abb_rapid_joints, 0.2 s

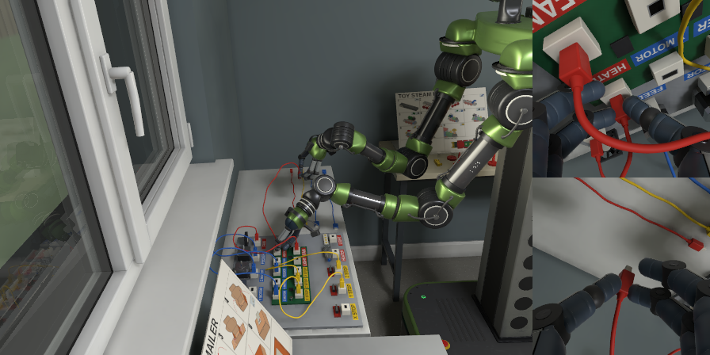R joints -26 24 103 122 91 74, 657 -90 165, 50 -10 -86, -41 85 -34, 9, tips 0 -9 144, 12 23 147, -12 12 144. L joints -9 23 83 133 64 82, 745 206 45, 52 3 -85, 45 84 30, 9, tips 0 10 144, 12 -22 146, -12 -10 143. Torso joints 491. Base. Camera 685 1401 877, 6 -90 -44, -100 -3 -8
T_ROB_R: MoveAbsJ [-26.1,24.4,102.7,122.5,91.3,73.8], vmax, fine, tool0;
T_ROB_R: g_MoveTo 8.7;
T_ROB_R: Set_thumb [0.0,-8.5,144.1];
T_ROB_R: Set_index [11.5,23.0,146.8];
T_ROB_R: Set_middle [-11.5,11.6,144.1];
T_ROB_L: MoveAbsJ [-8.8,23.2,83.2,132.7,63.9,81.6], vmax, fine, tool0;
T_ROB_L: g_MoveTo 9.0;
T_ROB_L: Set_thumb [0.0,9.9,144.4];
T_ROB_L: Set_index [11.5,-22.1,146.4];
T_ROB_L: Set_middle [-11.5,-10.2,143.2];
Set_torso [491.0];
Set_base [0.0,0.0,0.0];

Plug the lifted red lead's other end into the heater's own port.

T_ROB_R: MoveAbsJ [-26.1,24.5,102.6,122.5,91.3,73.7], vmax, fine, tool0;
T_ROB_R: g_MoveTo 0.0;
T_ROB_R: Set_thumb [0.0,8.7,135.6];
T_ROB_R: Set_index [11.5,23.2,146.7];
T_ROB_R: Set_middle [-11.5,-12.1,131.9];
T_ROB_L: MoveAbsJ [-8.8,23.5,82.6,132.7,64.2,81.2], vmax, fine, tool0;
T_ROB_L: g_MoveTo 0.0;
T_ROB_L: Set_thumb [0.0,-6.1,137.8];
T_ROB_L: Set_index [11.5,-24.2,147.4];
T_ROB_L: Set_middle [-11.5,11.5,131.9];
Set_base [-0.1,0.0,0.0];
